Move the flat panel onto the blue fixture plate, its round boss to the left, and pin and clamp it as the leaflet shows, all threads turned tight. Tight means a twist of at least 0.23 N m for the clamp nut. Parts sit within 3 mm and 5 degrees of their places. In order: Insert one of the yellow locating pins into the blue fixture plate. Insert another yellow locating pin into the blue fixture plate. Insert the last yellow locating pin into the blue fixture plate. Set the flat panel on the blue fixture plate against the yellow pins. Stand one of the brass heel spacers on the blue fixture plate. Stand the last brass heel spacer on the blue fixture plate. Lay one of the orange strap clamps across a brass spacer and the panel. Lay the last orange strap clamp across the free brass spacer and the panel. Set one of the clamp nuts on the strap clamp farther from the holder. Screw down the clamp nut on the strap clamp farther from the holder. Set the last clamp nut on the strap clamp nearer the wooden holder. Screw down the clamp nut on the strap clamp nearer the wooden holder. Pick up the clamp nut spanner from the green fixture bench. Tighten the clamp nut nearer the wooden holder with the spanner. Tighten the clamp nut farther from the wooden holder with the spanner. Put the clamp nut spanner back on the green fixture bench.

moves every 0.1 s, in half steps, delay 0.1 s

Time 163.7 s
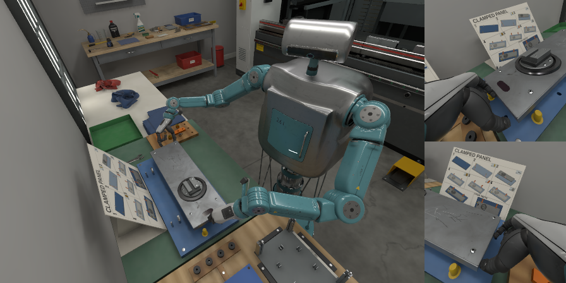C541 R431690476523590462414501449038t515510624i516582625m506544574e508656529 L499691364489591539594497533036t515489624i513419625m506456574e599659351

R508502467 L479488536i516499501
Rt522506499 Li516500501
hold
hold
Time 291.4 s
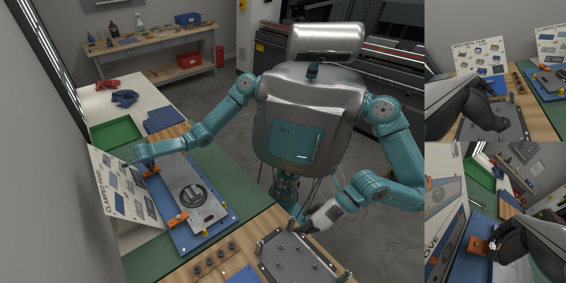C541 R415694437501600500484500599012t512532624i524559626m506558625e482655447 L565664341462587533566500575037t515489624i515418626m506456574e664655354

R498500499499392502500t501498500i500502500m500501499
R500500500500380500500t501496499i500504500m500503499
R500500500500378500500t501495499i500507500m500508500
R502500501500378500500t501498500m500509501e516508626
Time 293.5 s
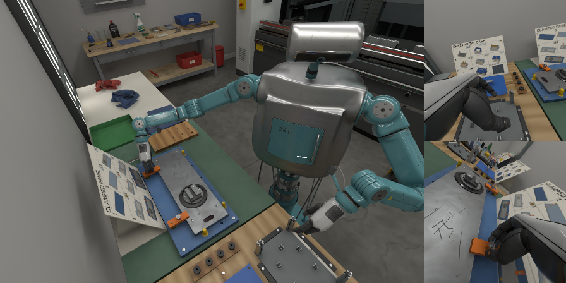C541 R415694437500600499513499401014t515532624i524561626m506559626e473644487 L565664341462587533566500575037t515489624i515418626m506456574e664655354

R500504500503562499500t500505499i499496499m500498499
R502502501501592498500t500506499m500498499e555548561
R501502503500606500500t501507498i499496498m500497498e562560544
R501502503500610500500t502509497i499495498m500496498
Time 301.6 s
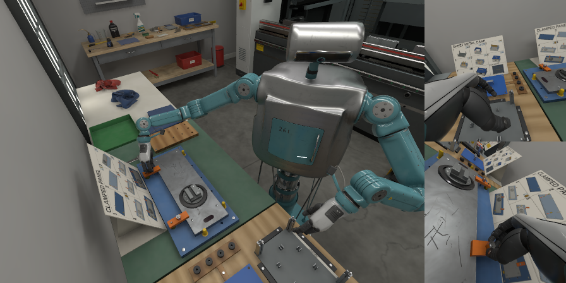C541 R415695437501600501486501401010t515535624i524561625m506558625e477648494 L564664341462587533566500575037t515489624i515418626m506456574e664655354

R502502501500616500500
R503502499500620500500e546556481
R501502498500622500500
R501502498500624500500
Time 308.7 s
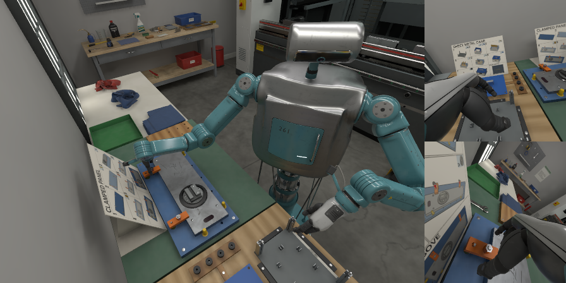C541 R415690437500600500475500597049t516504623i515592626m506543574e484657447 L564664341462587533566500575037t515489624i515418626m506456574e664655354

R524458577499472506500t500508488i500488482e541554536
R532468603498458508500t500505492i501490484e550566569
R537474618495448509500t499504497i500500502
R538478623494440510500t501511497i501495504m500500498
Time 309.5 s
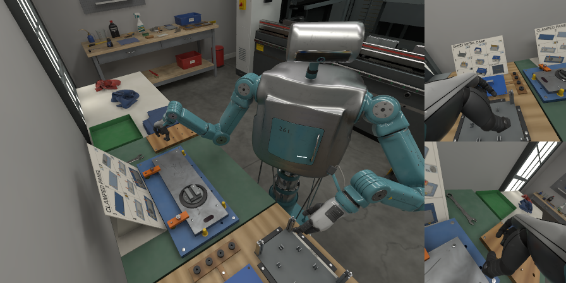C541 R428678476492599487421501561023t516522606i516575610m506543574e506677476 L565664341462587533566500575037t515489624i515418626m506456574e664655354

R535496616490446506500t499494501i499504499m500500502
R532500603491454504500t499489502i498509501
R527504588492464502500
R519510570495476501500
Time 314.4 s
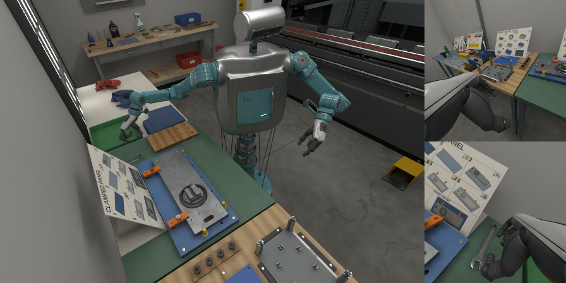C541 R386680475515597478417500444027t516518606i516576607m506543574e446652552 L593664427450587501501500600037t515489624i515418626m506456574e660656501

hold
hold
hold
hold
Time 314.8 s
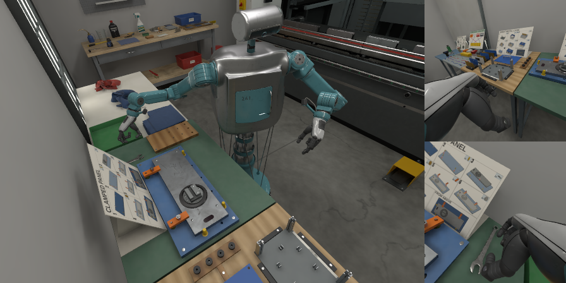C541 R386680474515597479418500442027t516518606i516576607m506543574e444652552 L593664428450587500499500600037t515489624i515418626m506456574e659656504

R490506501
R481514500
R465532500
R452546499
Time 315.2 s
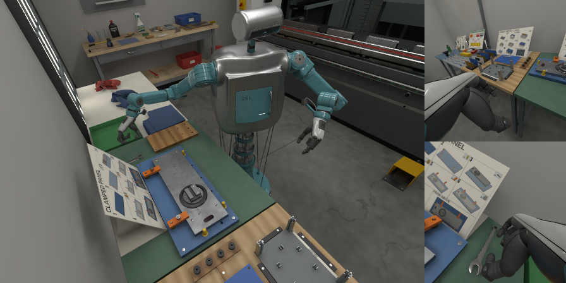C541 R384681474515597479418500442027t516518606i516576607m506543574e443652551 L593664429450587500499500600037t515489624i515418626m506456574e659656504

R444556500
R444560500
R454554498
R466544498
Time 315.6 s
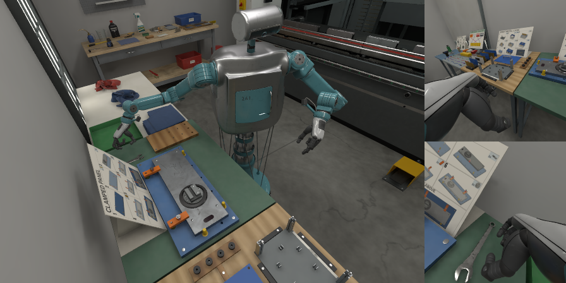C541 R373692474516596479418500442027t516518606i516576607m506543574e439653545 L593664429450587500499500600037t515489624i515418626m506456574e659656504

R478530501
R490518501
R496510500
hold
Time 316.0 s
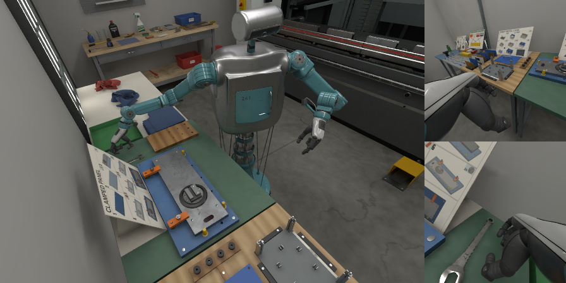C541 R368699474515596479418500442027t516518606i516576607m506543574e438655541 L593664429450587500499500600037t515489624i515418626m506456574e659656504

hold
hold
hold
R503504490
R507510476
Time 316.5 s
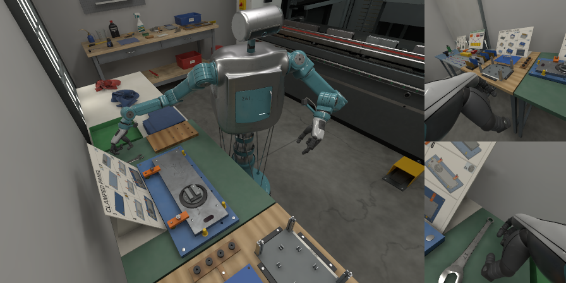C541 R368700473515597479418500442027t516518606i516576607m506543574e438655541 L593664429450587500499500600037t515489624i515418626m506456574e659656504

R513518454
R519524437
R519528432
R519532441
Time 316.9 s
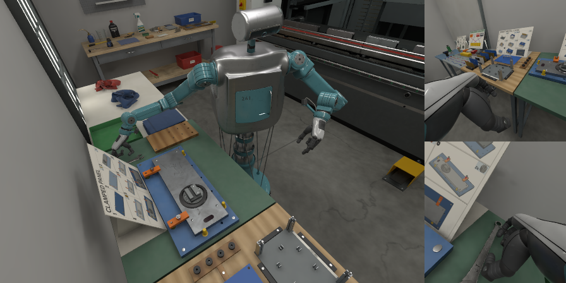C541 R371704463515597479418500442027t516518606i516576607m506543574e437657537 L593664429450587500499500600037t515489624i515418626m506456574e659656504

R512536465
R503538488
R498532503
R494524510
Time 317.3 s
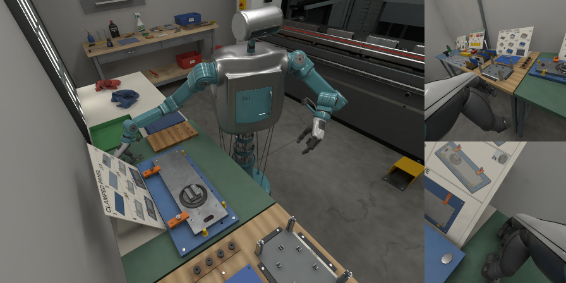C541 R372711457515597479418500442027t516518606i516576607m506543574e437660531 L593664429450587500499500600037t515489624i515418626m506456574e659656504

R486512520
R482504526
R478504533
R476504537
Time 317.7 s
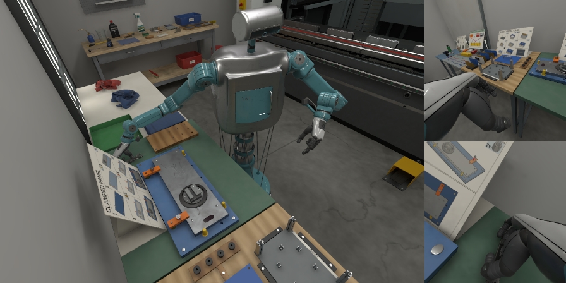C541 R370713461515597478418500442027t517518606i516576607m506543574e437660531 L593664429450587500499500600037t515489624i515418626m506456574e659656504

R475504539
R475504539t498499500
R474504536
R475504534
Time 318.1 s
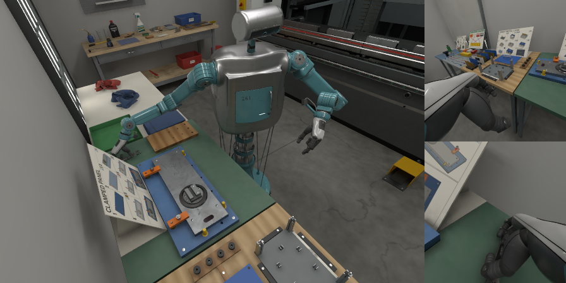C541 R364713468515597479418500442027t517518606i516576607m506543574e436658532 L593664429450587500499500600037t515489624i515418626m506456574e659656504

R479504532
R484502527
R491494515
R501482503502500501500t498500500
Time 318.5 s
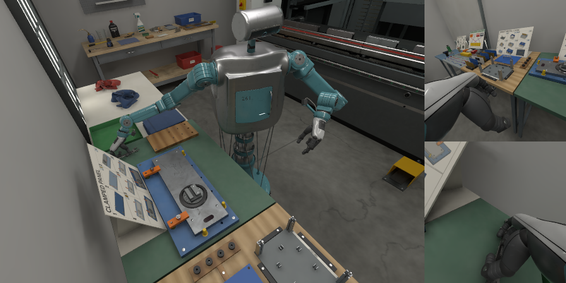C541 R361713474515596479418500442028t516517606i516576607m506543574e434656533 L593664429450587500499500600037t515489624i515418626m506456574e659656504

R503468495502510501500t499500500
R505466496504524500500t501502500i500497500
R503476502510548499500t502505500i501495500
R502488508514570499500
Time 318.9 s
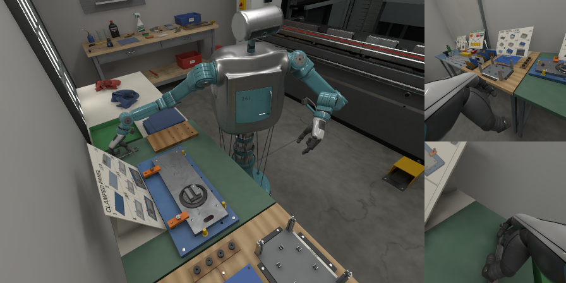C541 R361707473512597480412501453026t515518606i516575607m506543574e435655536 L593664429450587500499500600037t515489624i515418626m506456574e659656504

R498492508515584502500t501504500i501495500
R498494508515588502500i500495500
R498494508516586500500
R498492508518586501500t500501500
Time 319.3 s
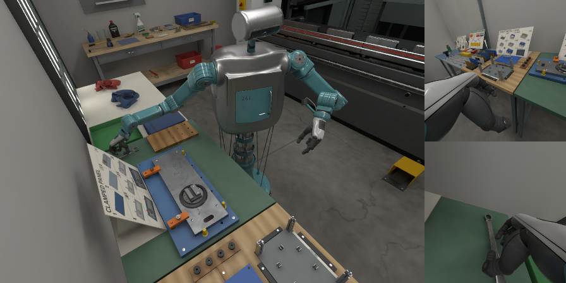C541 R361706476502599486401503510018t517523606i517568607m506543574e438660532 L593664429450587500499500600037t515489624i515418626m506456574e659656504

R497494510518586501500
R496494507518586501500t500502499i500497499m500500499
R497494505517578499500t500501500i500500501m500501500
R497494505514564499500t500502500i500498500m500500499
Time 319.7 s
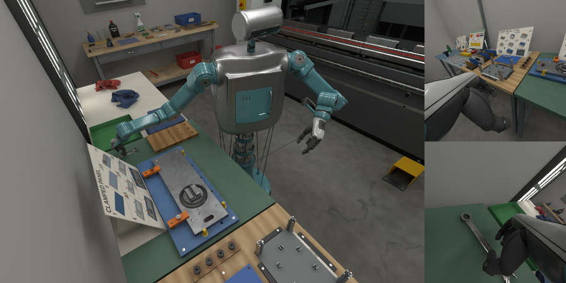C541 R359704478496600500429497570015t517525606i517566607m506544574e433661510 L593664429450587500499500600037t515489624i515418626m506456574e659656504

R500496504510538499500i500501500m500500501
hold
R500500500500502500500
hold
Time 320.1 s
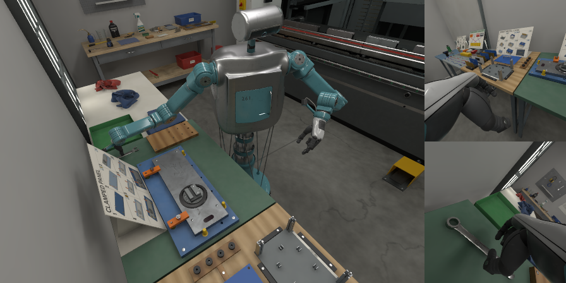C541 R359703479496600505442494581014t517526606i517567607m506543574e431659504 L593664429450587500499500600037t515489624i515418626m506456574e659656504

hold
hold
hold
R496508500
R489518498501498498500
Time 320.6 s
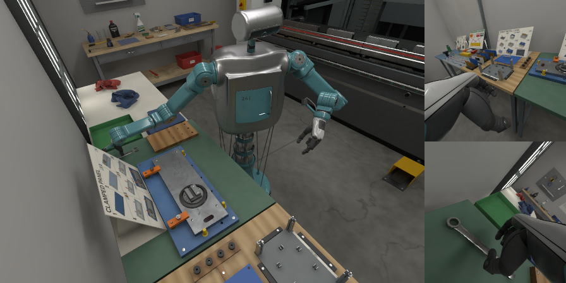C541 R359704479496600504442494581014t517526606i517567607m506543575e431659504 L593664429450587500499500600037t515489624i515418626m506456574e659656504

R488528497501496498500
R489534498500494500500
R494534499500496500500
R498530499
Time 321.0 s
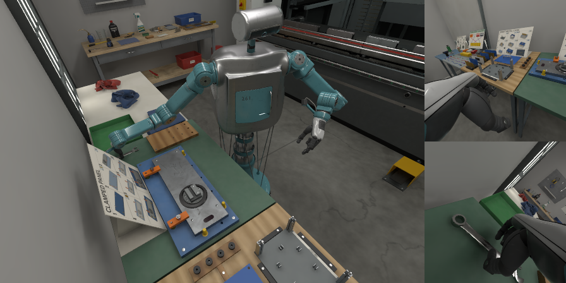C541 R357710478497600505440494580014t517526606i517567607m506543575e431659502 L593664429450587500499500600037t515489624i515418626m506456574e659656504

R500522500
R502518501
hold
R501510503t501499501
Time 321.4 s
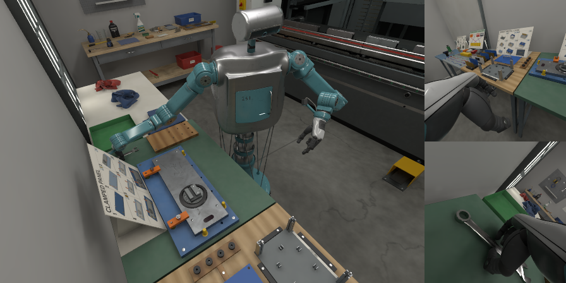C541 R357713478497600505439494579014t516527605i517567607m506543575e431659501 L593664429450587500499500600037t515489624i515418626m506456574e659655504

Rt501504501i500495500
hold
hold
Rt501498501i501495500
hold
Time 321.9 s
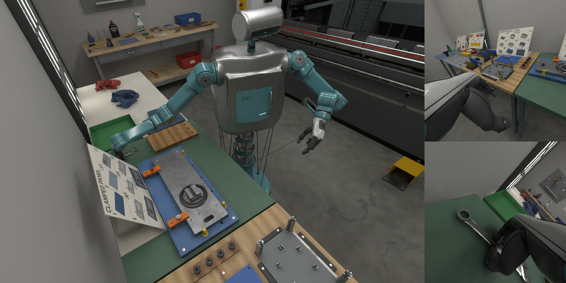C541 R357713478497600504439495579009t517530605i518563607m506543575e431659501 L593664429450587500499500600037t515489624i515418626m506456574e659656504

Ri500495500
Ri500496500
Ri499500500
Rt500502500i500499499m500500499
Rt501505500i501496498m500500497
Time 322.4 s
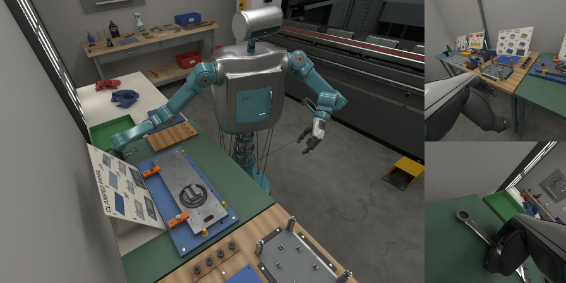C541 R356713478497600504440495579008t517528605i518559607m506543575e431659501 L593664429450587500499500600037t515489624i515418626m506456574e659656504

Rt501506499i501494497
Rm500500497
Rt500504499i501493497m500500497
Rm500500497
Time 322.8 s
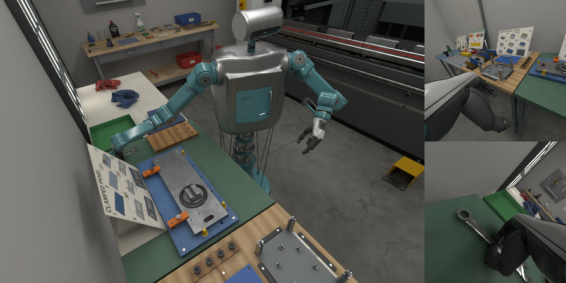C541 R357713478497600504439495579004t518532605i518559607m506544571e432659501 L593664429450587500499500600037t515489624i515418626m506456574e659656504

Rt500503499m500500497
hold
Rm500500497
hold
R501506503m500500497
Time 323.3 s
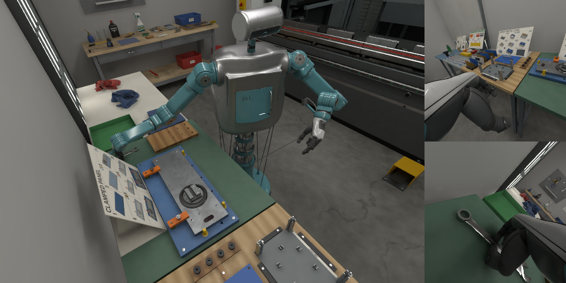C541 R357713478497600505439494579004t518533605i518559607m506544566e432659501 L593664429450587500499500600037t515489624i515418626m506456574e659656504

R501500503
R501492503m500501498
R501484503
R500476500t500501498i501493497m500501499
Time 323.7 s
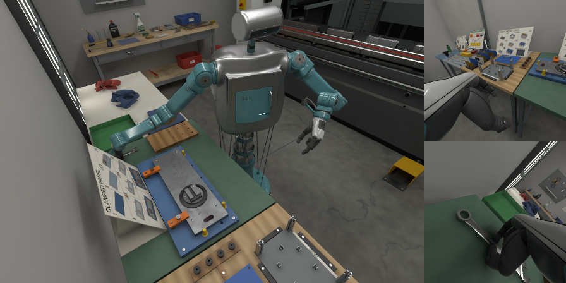C541 R357712478497600505439494579004t518533606i518559608m506544564e431659501 L593664429450587500499500600037t515489624i515418626m506456574e659656504

R500474500t499499499i501495498m500500501
R500476500
R500480500m500499503
R498486499t500502498m500499503
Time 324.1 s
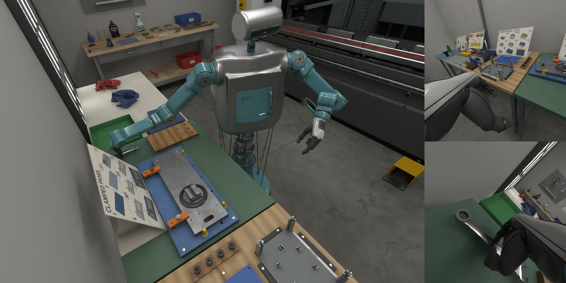C541 R357707478497600505439495579006t517531607i519558608m506544564e431659502 L593664429450587500499500600037t515489624i515418626m506456574e659656504

Rt500503498m500500502
R500498500t500505497i501495498
R500498500t500505497i501494498m500501499
hold
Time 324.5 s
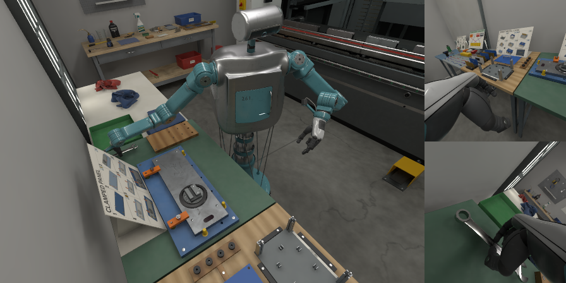C541 R357706478497600505440494579005t518532607i519558608m506544567e431659502 L593664429450587500499500600037t515489624i515418626m506456574e659656504

hold
Rt500502498i501495498
hold
Rm500499501
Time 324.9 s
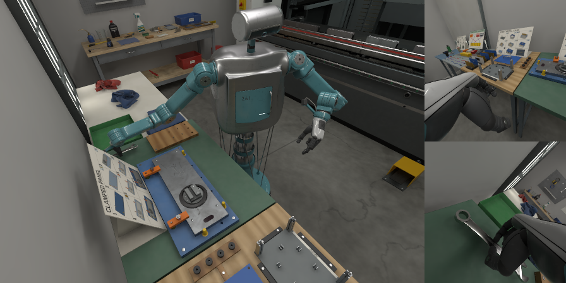C541 R357706478497600505440494579005t518532607i519558609m506545566e431659502 L593664429450587500499500600037t515489624i515418626m506456574e659656504

R500496500
R502486501500498500500
R506474501500490500500e498500527
R521474508499468497500
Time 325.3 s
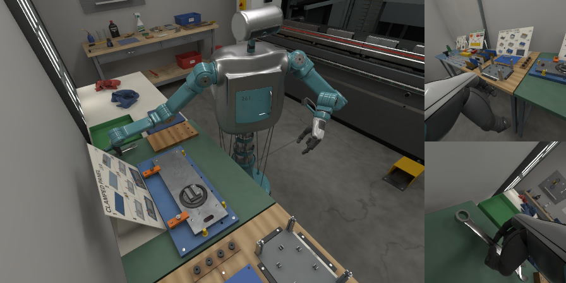C541 R357703478497600505437494578004t518532607i519558609m506544567e430659505 L593664429450587500499500600037t515489624i515418626m506456574e659656504

R536478514499446497500
R544482519499434497500
R545484518499430497500
R546484516499430497500e536498600
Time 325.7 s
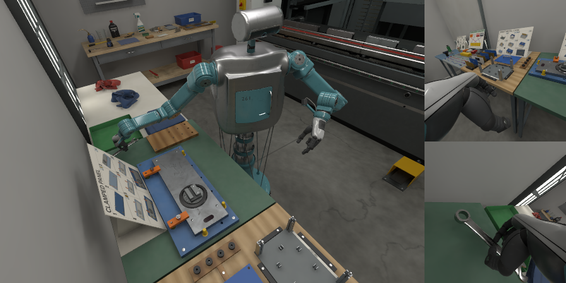C541 R364700481497600503413496549004t518532607i519558609m506544567e435662519 L593664429450587500499500600037t515489624i515418626m506456574e659656504

R545484518499430497500e534486599
R545484518500428496500
R545484518500428496500
R545484515498430496500
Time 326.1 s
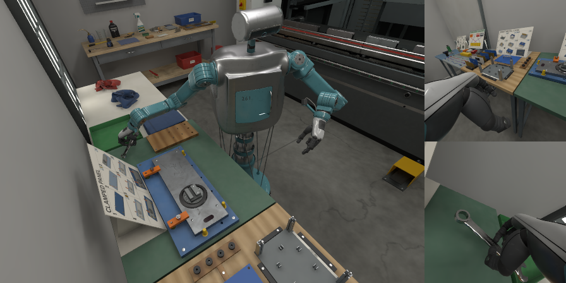C541 R374696485497600502400497500004t518532607i519558609m506544567e443660540 L593664429450587500499500600037t515489624i515418626m506456574e659656504

R544486517498430496500
R545486518498430496500e528460566
R547484514498430496500e530472551
R554486507499430497500e533490531
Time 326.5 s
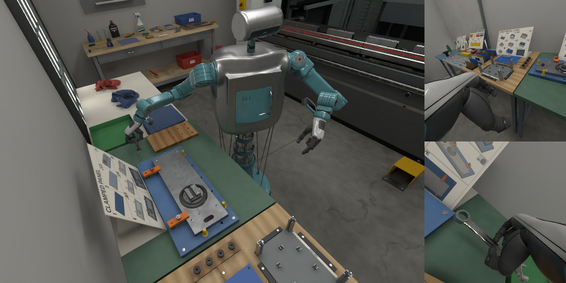C541 R384693488499600501413499451004t518532607i519558609m506544567e449653555 L593664429450587500499500600037t515489624i515418626m506456574e659656504

R564490494499430497500e524488526
R578494479499432497500e513480524
R590498465499434497500
R602502454499436497500
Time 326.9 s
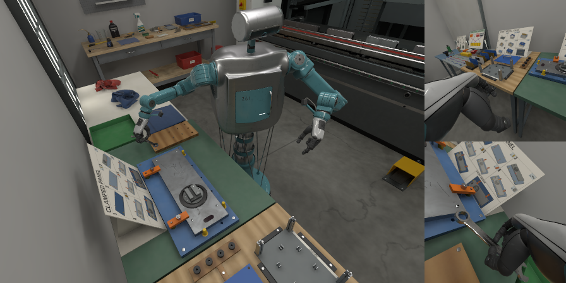C541 R398691486499600501447500415004t518532607i519558609m506544567e455650562 L593664429450587500499500600037t515489624i515418626m506456574e659656504

R612504445499436497500
R614504442499436497500e492508490
R614504442499436497500e494532471
R604506439499438497500e494552455
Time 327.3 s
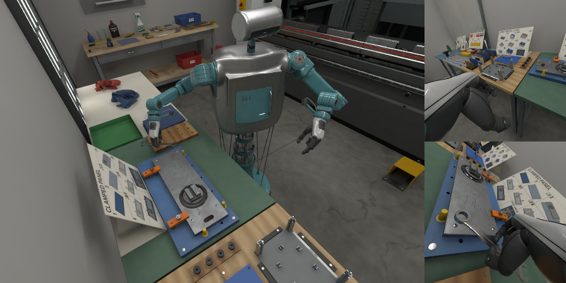C541 R424692473500600500496500400004t518532607i519559609m506544567e454650561 L593664429450587500499500600037t515489624i515418626m506456574e659656504

R592510436498438499500e478542447
R572516434500440500500e455524443
R554520437499446502500
R532518449499460502500
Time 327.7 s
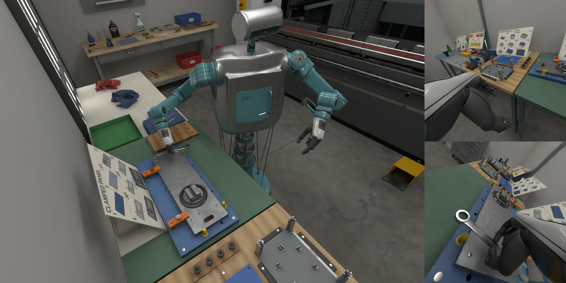C541 R439694462499600500534500406004t518532607i519559609m506544567e450656553 L593664429450587500499500600037t515489624i515418626m506456574e659655504

R520512466499472502500
R510506483
hold
R500500500498500499500
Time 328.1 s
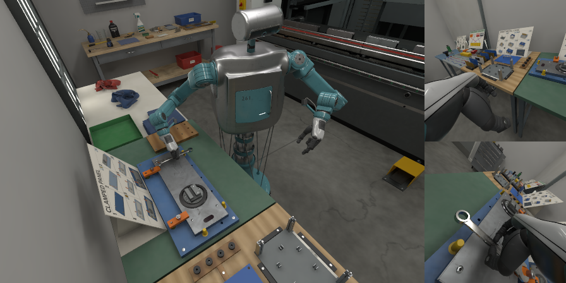C541 R443697455498600499549501413004t518532607i519559609m506544567e443657545 L593664429450587500499500600037t515489624i515418626m506456574e659655504

hold
hold
R494504494502498497500
R488508488504498493500
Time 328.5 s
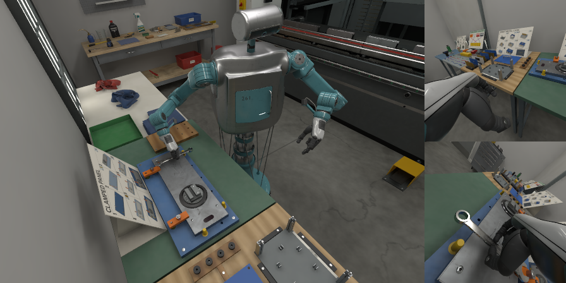C541 R443697455498600499549500413004t518532607i519559609m506544567e443657545 L593664429450587500499500600037t515489624i515418626m506456574e659655504

R488506486
R488502488
R492500490
R491500492
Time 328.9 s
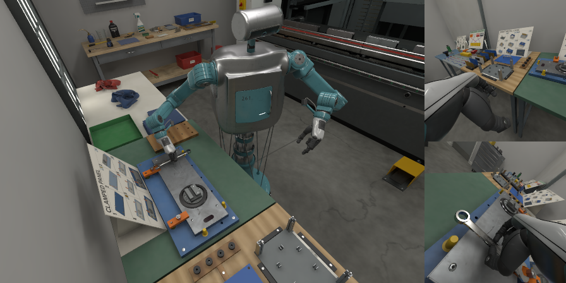C541 R440698453501600501550500414004t518532607i519559609m506544567e440657541 L593664429450587500499500600037t515489624i515418626m506456574e659655504

R491498492
R491498492
R492498493
R491500492500500500500
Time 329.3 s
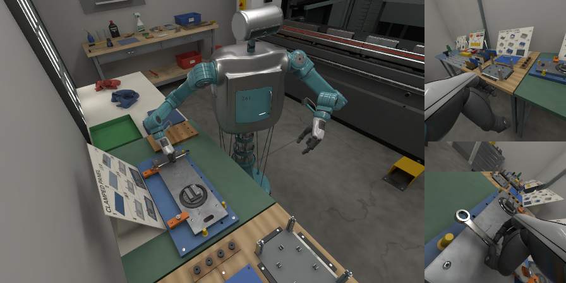C541 R439698451501600501550500414005t518532607i519559609m506544567e439657539 L593664429450587500499500600037t515489624i515418626m506456574e659655504

R492500493
R494500494
hold
hold
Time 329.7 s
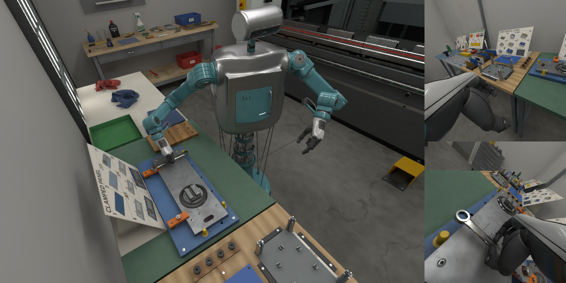C541 R437698450501600501550500414005t518532607i519559609m506544567e438657538 L593664429450587500499500600037t515489624i515418626m506456574e659655504

hold
R503498490499510502500
R509498482498522503500
R512498477498530503500
R513498475499532502500
